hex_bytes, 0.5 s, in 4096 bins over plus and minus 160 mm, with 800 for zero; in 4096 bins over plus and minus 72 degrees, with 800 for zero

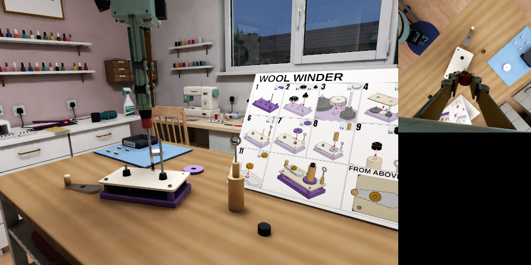R -126 48 596, 0 100 0, 2 0 100, 31. Base. Camera 270, -1 22 98, 100 4 0

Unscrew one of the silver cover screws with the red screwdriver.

7F2826809801804CE0FF9800800800
